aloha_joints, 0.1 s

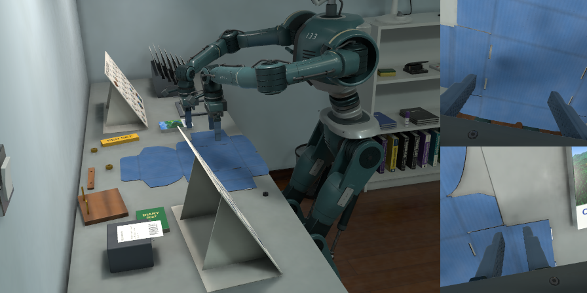R joints 80 37 -95 80 84 -76 45, 530 -205 68, 1 2 -100, 0 -100 -2, 27. L joints 89 22 -99 91 89 -81 69, 470 59 128, 0 0 -100, 0 -100 0, 100. Torso joints 415. Base. Camera 750 1673 786, -17 -90 -40, -98 20 -4
[1.561, 0.386, -1.726, 1.587, 1.560, -1.414, 1.203, 0.91, 1.395, 0.645, -1.663, 1.402, 1.473, -1.334, 0.778, 0.24, 0.415, 0.000, 0.000, 0.000]

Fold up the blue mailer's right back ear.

[1.487, 0.372, -1.786, 1.571, 1.494, -1.336, 1.216, 0.91, 1.364, 0.589, -1.694, 1.287, 1.475, -1.272, 0.725, 0.00, 0.416, 0.000, 0.000, 0.000]
